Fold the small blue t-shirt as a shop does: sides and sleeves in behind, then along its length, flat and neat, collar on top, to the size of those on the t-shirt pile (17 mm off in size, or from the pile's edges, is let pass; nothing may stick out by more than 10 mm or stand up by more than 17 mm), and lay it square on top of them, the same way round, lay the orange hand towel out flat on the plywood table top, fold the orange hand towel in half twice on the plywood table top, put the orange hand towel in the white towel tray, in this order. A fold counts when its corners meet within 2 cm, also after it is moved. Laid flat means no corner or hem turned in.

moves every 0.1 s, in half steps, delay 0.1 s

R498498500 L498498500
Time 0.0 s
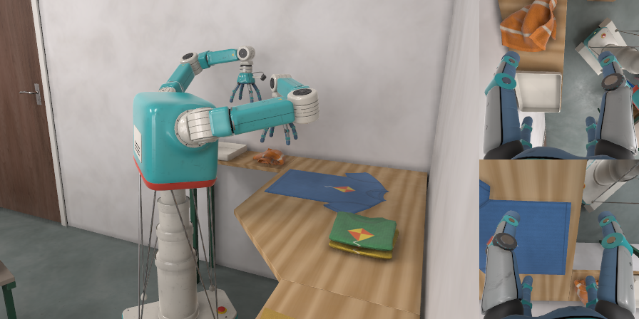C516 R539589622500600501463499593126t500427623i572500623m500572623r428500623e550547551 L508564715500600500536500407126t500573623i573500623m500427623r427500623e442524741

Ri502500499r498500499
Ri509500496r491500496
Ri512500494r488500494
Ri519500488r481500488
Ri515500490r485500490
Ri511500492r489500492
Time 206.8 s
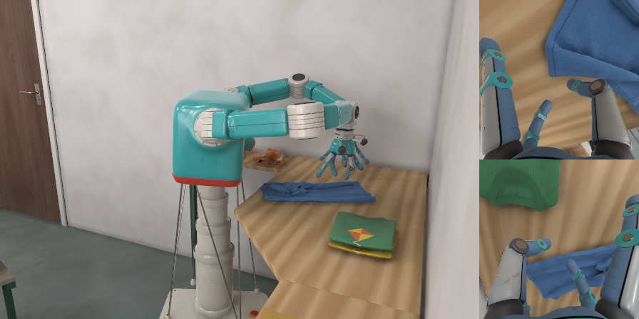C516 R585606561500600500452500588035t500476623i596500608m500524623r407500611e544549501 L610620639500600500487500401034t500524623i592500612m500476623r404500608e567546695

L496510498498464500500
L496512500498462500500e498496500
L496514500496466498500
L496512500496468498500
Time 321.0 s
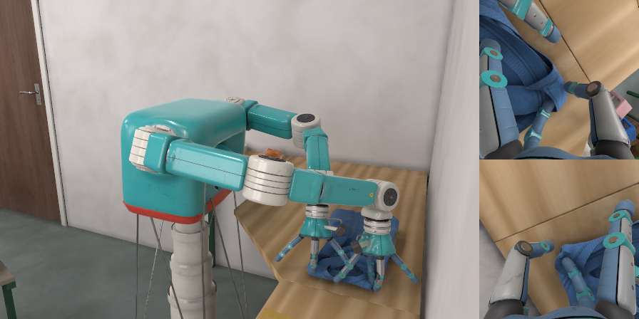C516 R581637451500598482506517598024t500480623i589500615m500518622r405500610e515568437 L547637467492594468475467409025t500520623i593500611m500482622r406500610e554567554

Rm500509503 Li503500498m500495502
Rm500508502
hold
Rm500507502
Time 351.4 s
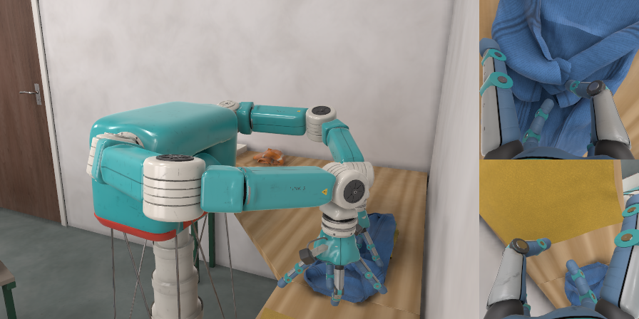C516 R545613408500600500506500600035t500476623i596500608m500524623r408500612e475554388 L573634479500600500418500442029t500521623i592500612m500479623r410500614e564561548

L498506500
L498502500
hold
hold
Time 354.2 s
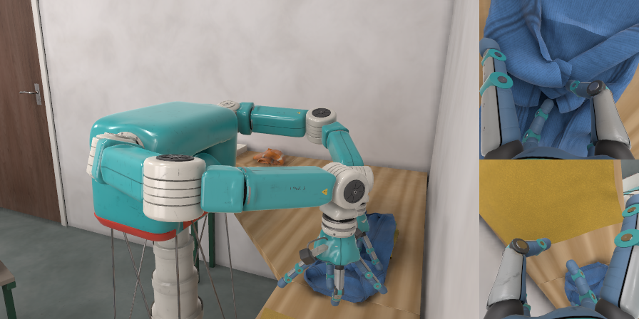C516 R545613408500600500506500600035t500476623i596500608m500524623r408500612e475554388 L573636479500600500418500442029t500521623i592500612m500479623r410500614e564562548

hold
hold
hold
hold
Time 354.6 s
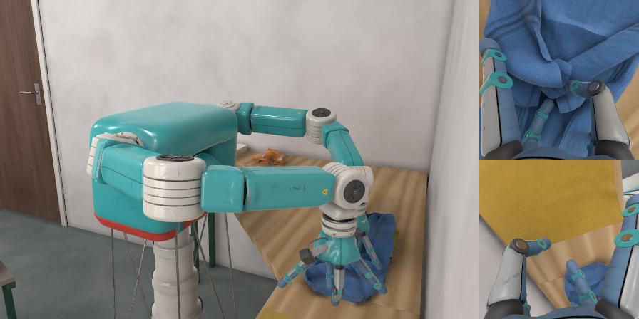C516 R545613408500600500506500600035t500476623i596500608m500524623r408500612e475554388 L573636479500600500418500442029t500521623i592500612m500479623r410500614e564562548

hold
hold
hold
hold
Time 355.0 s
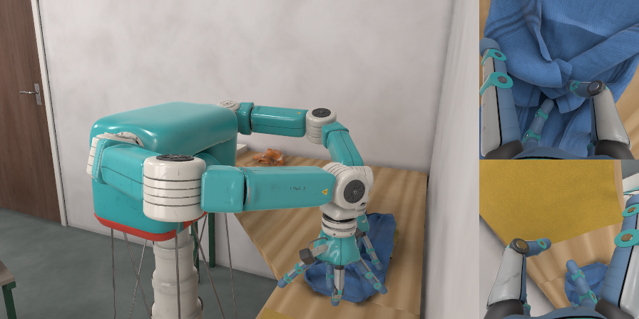C516 R545613408500600500506500600035t500476623i596500608m500524623r408500612e475554388 L573636479500600500418500442029t500521623i592500612m500479623r410500614e564562548

hold
hold
hold
hold
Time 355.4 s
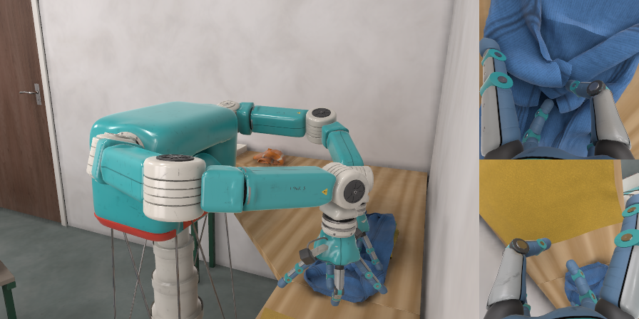C516 R545613408500600500506500600035t500476623i596500608m500524623r408500612e475554388 L573636479500600500418500442029t500521623i592500612m500479623r410500614e564562548

hold
hold
hold
hold
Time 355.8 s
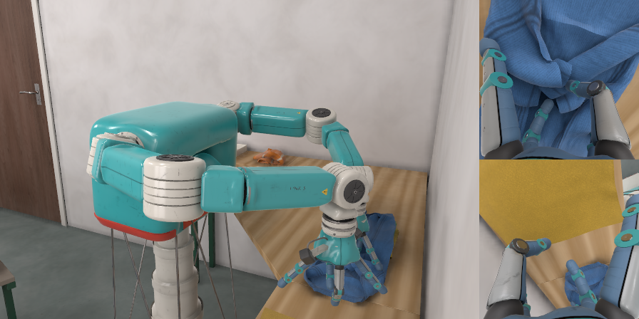C516 R545613408500600500506500600035t500476623i596500608m500524623r408500612e475554388 L573636479500600500418500442029t500521623i592500612m500479623r410500614e564562548

hold
hold
hold
hold
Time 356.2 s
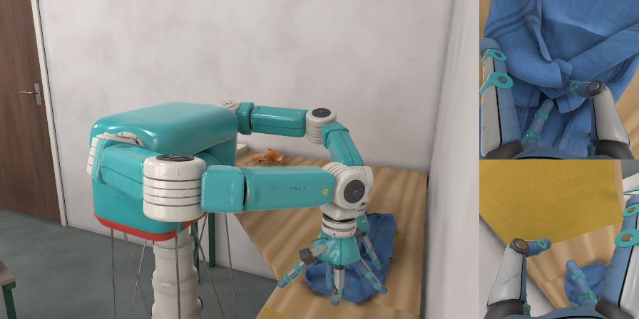C516 R545613408500600500506500600035t500476623i596500608m500524623r408500612e475554388 L573636479500600500418500442029t500521623i592500612m500479623r410500614e564562548

hold
hold
hold
hold
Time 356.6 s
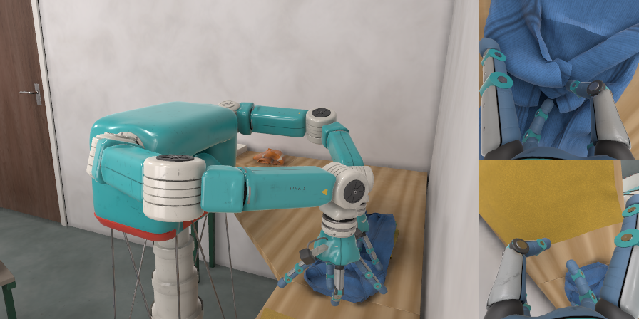C516 R545613408500600500506500600035t500476623i596500608m500524623r408500612e475554388 L573636479500600500418500442029t500521623i592500612m500479623r410500614e564562548

hold
hold
L498500502
L498502502t500499500m500501500r494500495
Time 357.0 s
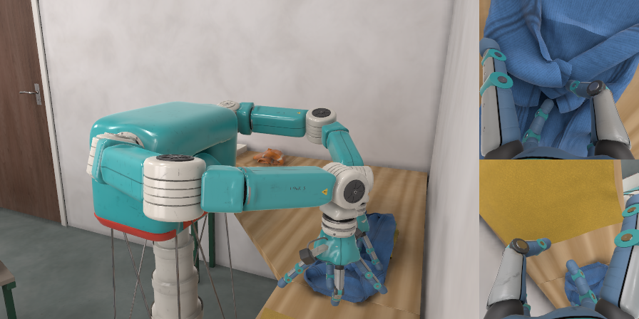C516 R545613408500600500506500600035t500476623i596500608m500524623r408500612e475554388 L573636479500600500418500442029t500521623i592500612m500479623r410500614e564562548

L500500502502498500500t500495498i503500497m500506497
L502498502502496500500t500491496i501500499m500513494r497500498
L500498502502496502500t500485493i499500501m500521489r502500501
L500498502502496502500t500481489i498500502m500526483r505500504
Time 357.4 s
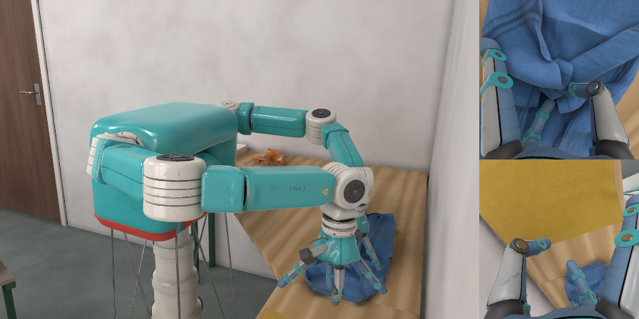C516 R545613408500600500506500600035t500476623i596500608m500524623r408500612e475554388 L573637479500600501419500441019t500517622i591500613m500484621r406500610e564562548

L502496502502496502500t500482488i497500502m500524482r505500504
L502496502502496500500t500485490i496500503m500519486r505500504
L500496502502496500500m500520485r506500504
L500496502502496502500t500485490i496500503
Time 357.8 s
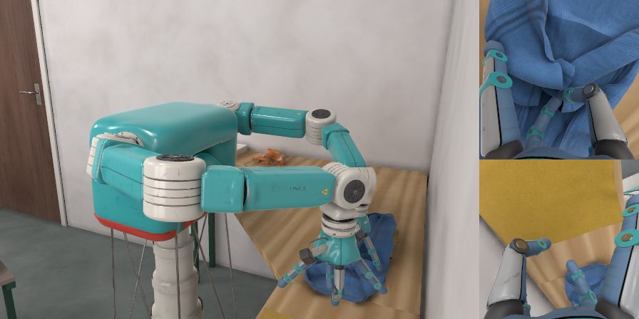C516 R545613408500600500506500600035t500476623i596500608m500524623r408500612e475554388 L573637479498600502421500439000t500508618i588500615m500495615r411500615e564563547

L502498502502496502500t500483489i497500502m500521484r504500503
L502498502502496502500t500481488m500522483r505500503
L500498502502496500500m500523482r504500502
L500496502502496500500t500480486m500524481r501500501
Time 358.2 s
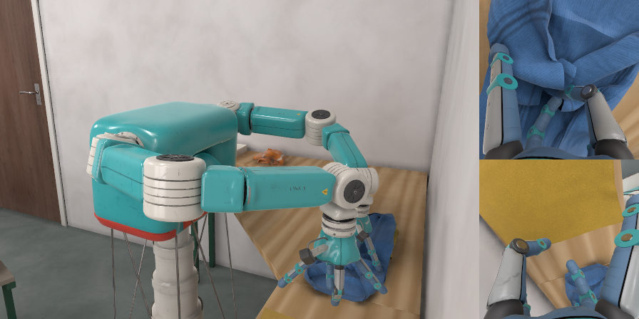C516 R545613408500600500506500600035t500476623i596500608m500524623r408500612e475554388 L574637480497600504423500436000t500508620i584500618m500496617r416500618e563563547

L502496502502496502500m500525480r501500501
L502498502502496502500t500479485r502500501
L500498502t500479484m500526478r499500499
hold
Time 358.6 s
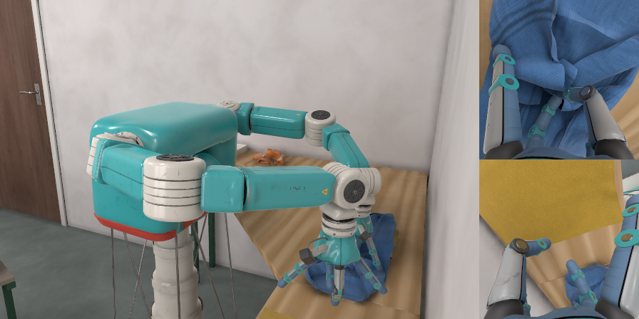C516 R545613408500600500506500600035t500476623i596500608m500524623r408500612e475554388 L575637480496600505425500434000t500508621i583500619m500496618r419500620e563563546

Lr500500499
Lr502500501
Lr504500502
Lr505500502
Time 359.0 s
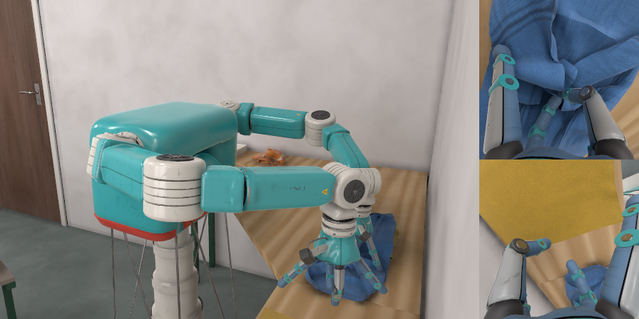C516 R545613408500600500506500600035t500476623i596500608m500524623r408500612e475554388 L574637480496600505425500434000t500507621i583500619m500496619r419500619e563563546

Lr503500502
Lr503500501
Lr502500501
Lr501500500
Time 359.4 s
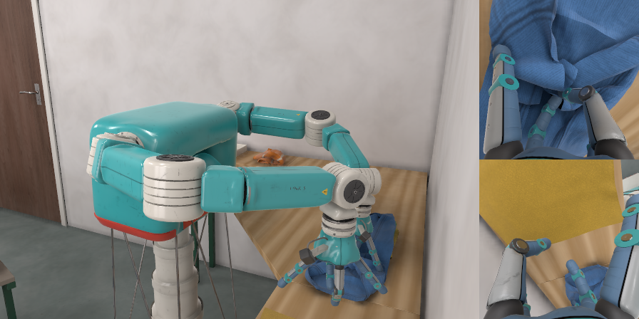C516 R545613408500600500506500600035t500476623i596500608m500524623r408500612e475554388 L575637480496600505425500434000t500507621i583500619m500496619r423500622e563563546

Lr501500500
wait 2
L490488505498496498500
L481478509496494496500
L479474511496492496500
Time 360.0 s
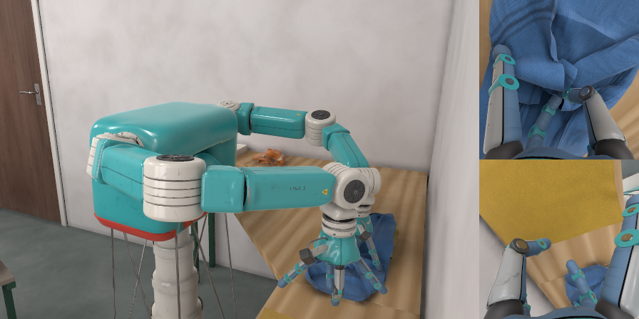C516 R545613408500600500506500600035t500476623i596500608m500524623r408500612e475554388 L573636480497600504426500432000t500507621i583500619m500496619r425500622e564561548

L479474509496492496500
L479474509494492496500
L479476509494494498500
L488484507498496498500
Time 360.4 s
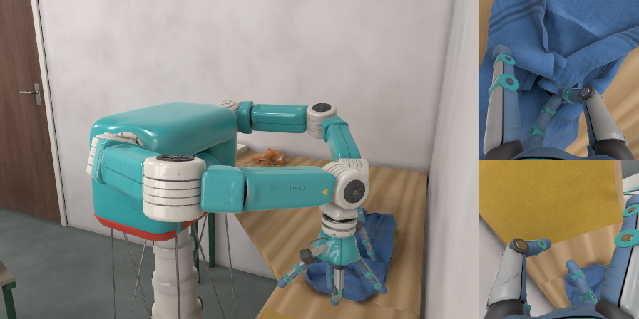C516 R545613408500600500506500600035t500476623i596500608m500524623r408500612e475554388 L570631482499600501430500429000t500507621i583500619m500496619r425500622e565558552

hold
hold
hold
hold
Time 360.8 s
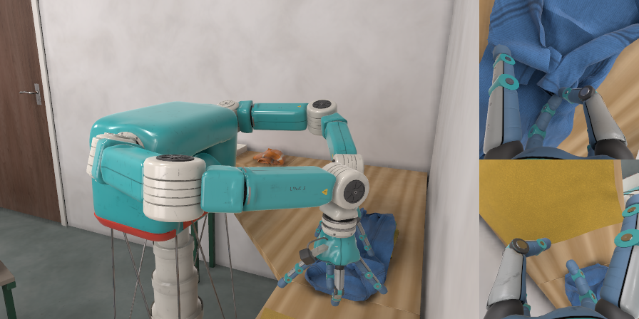C516 R545613408500600500506500600035t500476623i596500608m500524623r408500612e475554388 L568629483500600500431500428000t500507621i583500619m500496619r425500622e566556553

R500498506 L490482499500492500500
R503498512500502500500t500501500m500499500 L482464497500484500500
R507500520r497500497 L474448499498474500500
R511500525498504500500r496500496 L466440500498468500500
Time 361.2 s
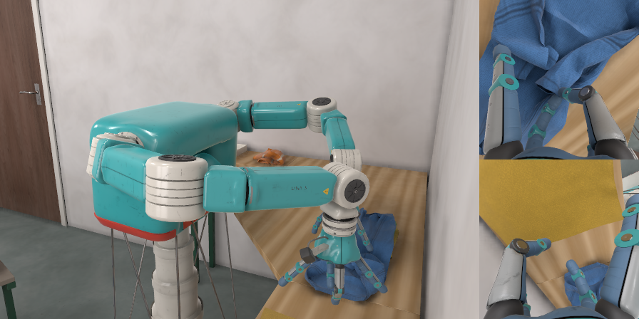C516 R546614410500600500507500600034t500476623i596500608m500524623r408500612e477554389 L565623482500600500440500420000t500507621i583500619m500496619r425500622e565552553

R512502531r497500497 L462446502500466500500
R512502533500504500500 L462458504500468500500
R514502537 L460478506498468500500
R516502539500504498500t500501500m500499500r495500496 L459492510498470500500
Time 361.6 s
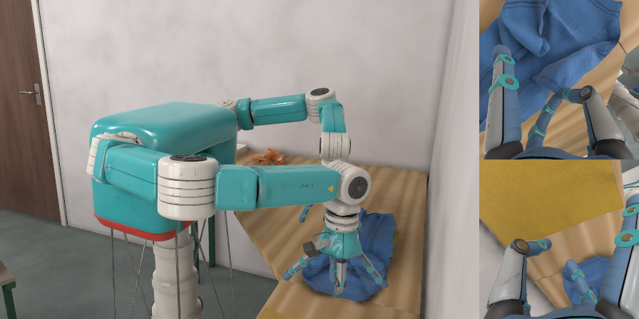C516 R549615417500600500510500600033t500477623i596500608m500523623r409500613e481555393 L557615483500600499461499408000t500507621i583500619m500496619r425500622e565546555

R516502543r496500497 L459498514494470498500
R517502545500502500500 L459498518490472495500e501482518
R519502547500502500500r497500497 L459500520486472493500e501478522
R521504551500502500500r498500498 L459502520484472493500t500479484
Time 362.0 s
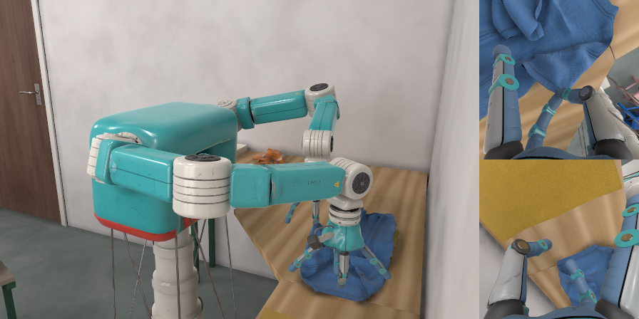C516 R552616425500600500511500599032t500478623i596500608m500522623r405500610e485556396 L549615486503600494479495402000t500507621i583500619m500497618r425500622e565543557

R521504551500502500500 L461502520484472493500
R523506555500502500500e532500538 L463504520486472493500
R525508557500502498500 L465512520486470493500
R527512562500502498500t500501500m500499500 L465520522484470495500
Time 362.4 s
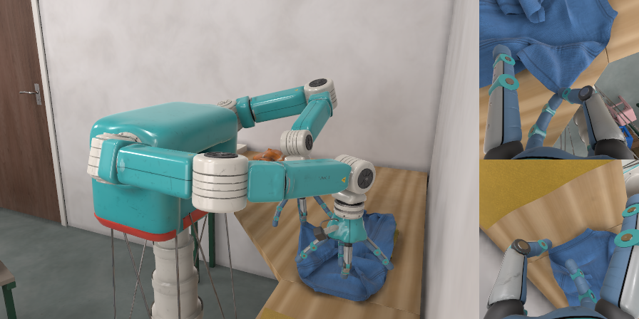C516 R558618438500600500513500599031t500478623i596500608m500522623r404500608e494557406 L541617491512598484502483401000t500507621i583500619m500497618r425500622e565540560

R528516564500502500500 L467530522482470497500
R530518566 L471536522480470497500
R525516554 L475532519484476497500
R518510539500502498500 L481522511488482497500
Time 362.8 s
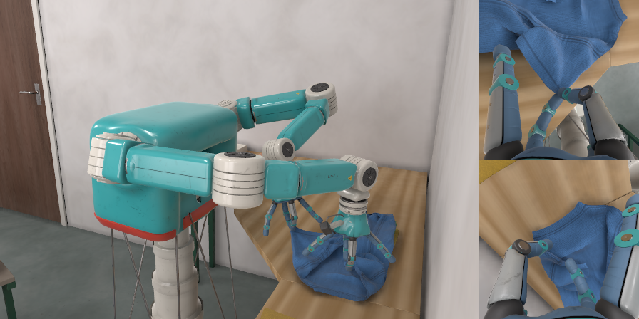C516 R564622450499600500514500599030t500478623i596500608m500522623r404500608e500560415 L535624495518595475520471406000t500507621i583500619m500497618r425500622e566544561

R509504521m500501500 L490510505
L496502504
hold
R498496500
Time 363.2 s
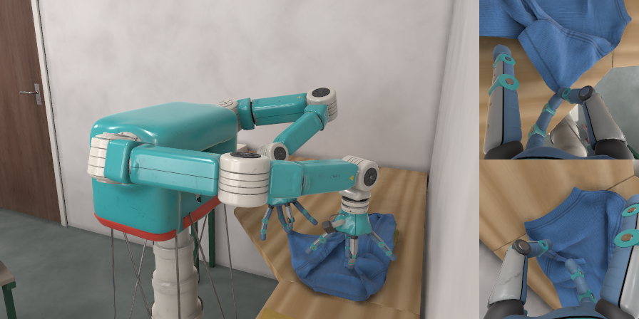C516 R566623454500600500515500599030t500478623i596500608m500522623r404500608e502562420 L534626496520594473525468409000t500507621i583500619m500497618r425500622e567548561

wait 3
R498496500
hold
hold
R501500512
R507504524
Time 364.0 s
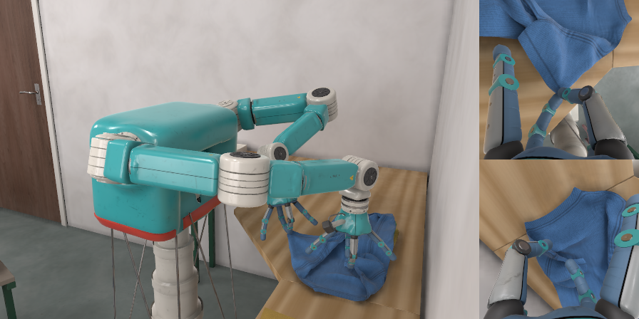C516 R566623454500600500515500599031t500478623i596500608m500522623r404500608e502562420 L534626496520594473525468409000t500507621i583500619m500497618r425500622e567548561

R510508539
R513510549
R515512553
R515512551
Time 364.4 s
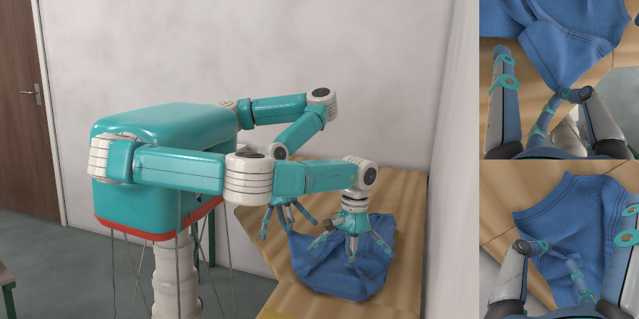C516 R569625463500600500515500599031t500478623i596500608m500522623r404500608e506564429 L534626496520594473525468409000t500507621i583500619m500497618r425500622e567547561

R512510543
R508504531e510500535
R503500516
hold
